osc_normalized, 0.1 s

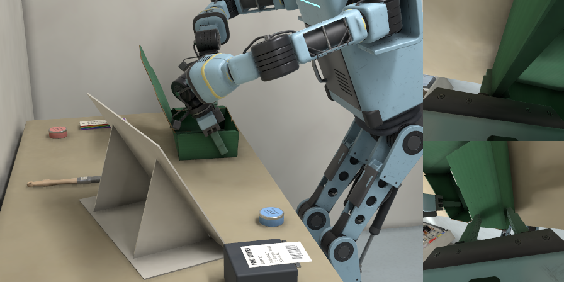R 418 -104 90, 5 51 -86, -7 -86 -51, 58. L 441 128 27, -44 5 -90, -9 -100 -1, 9. Base. Camera 833 1857 671, -19 -92 -33, -98 21 -1

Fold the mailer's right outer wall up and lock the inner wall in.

[0.000, 0.004, -0.022, -0.134, 0.044, 0.015, -0.05, 0.000, 0.000, 0.000, 0.000, 0.000, 0.000, 1.00, 0.000, 0.000, 0.000]
